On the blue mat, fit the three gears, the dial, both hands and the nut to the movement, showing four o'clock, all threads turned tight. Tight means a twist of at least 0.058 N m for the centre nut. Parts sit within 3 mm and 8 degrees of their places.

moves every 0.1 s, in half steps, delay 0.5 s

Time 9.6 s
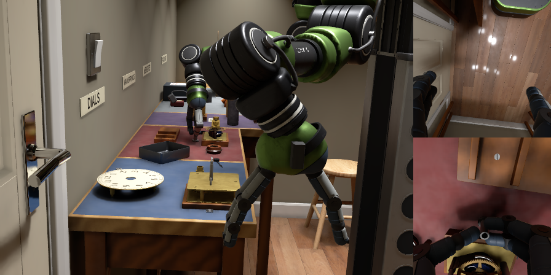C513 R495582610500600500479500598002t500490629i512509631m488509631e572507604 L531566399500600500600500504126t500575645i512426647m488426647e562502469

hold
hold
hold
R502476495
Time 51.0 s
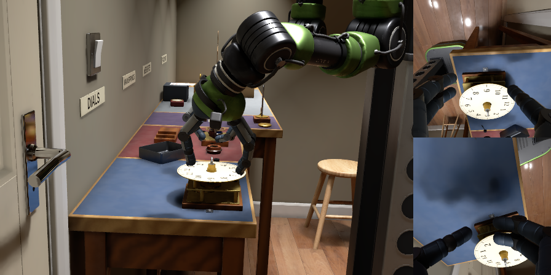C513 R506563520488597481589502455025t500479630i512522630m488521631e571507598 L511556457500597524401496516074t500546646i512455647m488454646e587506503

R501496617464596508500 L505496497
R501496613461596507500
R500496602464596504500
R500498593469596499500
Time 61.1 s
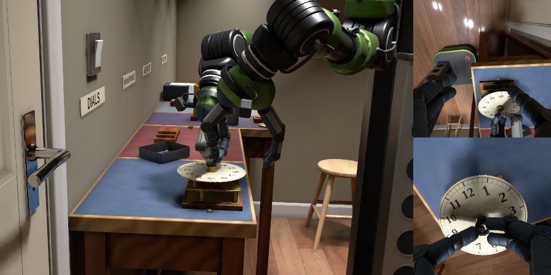C513 R506568485502600497534502594008t500487629i512512630m488513631e557501576 L518552445500597525401497516074t500546646i512455647m488454646e583506500

hold
R501498502
hold
hold
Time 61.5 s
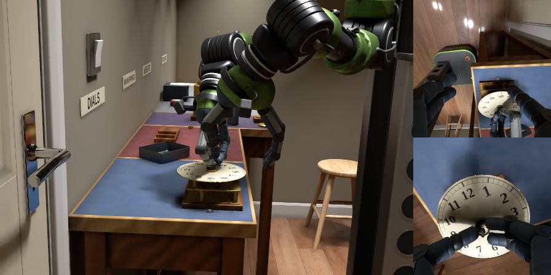C513 R506569485502600497534502594008t500487629i512513630m488513631e557501576 L519552445500597525401497516074t500546646i512455647m488454646e583506500

hold
hold
hold
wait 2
Rt500503499i500498500m500497499
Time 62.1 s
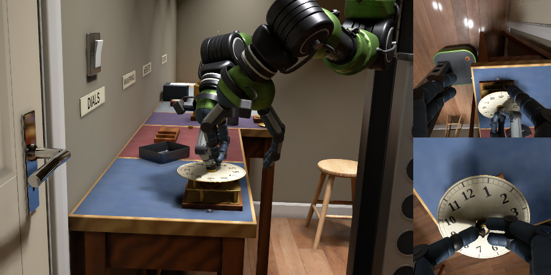C513 R506569485502600497534502594008t500487629i512513630m488513631e557501576 L518552445500597525401497516074t500546646i512455647m488454646e583506500

R504500503t500501500i500499500m500499500
R504502503t500499500i500501500m500501500
Rt500497500i500503500m500502500
Rt500496500i500504500m500504500
Rt500494500i500505500m500505500
Rt500493501i500504500
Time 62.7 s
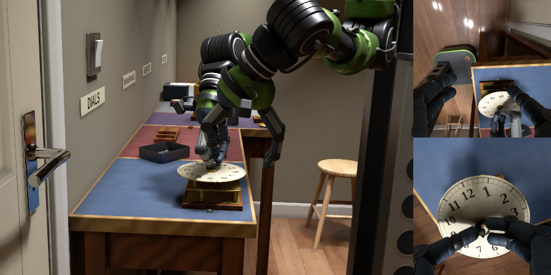C513 R506569485502600497534502594008t500487629i512513630m488513631e557501576 L518552445500597525401497516074t500546646i512455647m488454646e583506500

Ri500503500
Rt500498500
Rm500501500
R502494504t500504500i500497500m500497500
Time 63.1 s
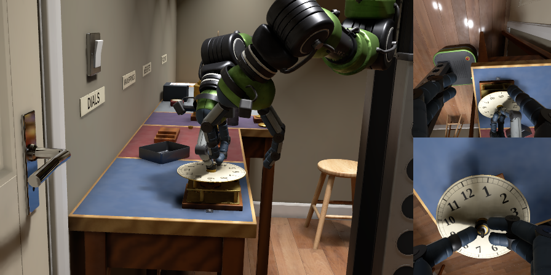C513 R506569485502600497534502594016t500484629i512516630m488517631e557501576 L518552445500597525401497516074t500546646i512455647m488454646e583506500

R503472512498494501500t500502499i500498499m500498499
R503452530498484501500t500503500i500497500m500497500
R505454571500464500500t500501499m500498499
R508472614503446501500t500503499i500498499m500497499
R511494643503432501500t500501500i500499500m500499500
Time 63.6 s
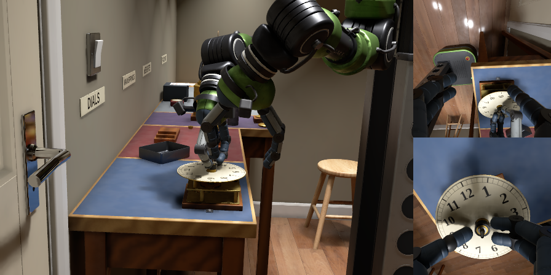C513 R506569485502600497534502594021t500480629i512519630m488519631e557501576 L518552445500597525401497516074t500546646i512455647m488454646e583506500

R511506652501426502500t500502499i500498499m500498499
R511514654501424502500t500499501i500501501m500501501
R511520652501424502500i500501501
R511526652501424502500
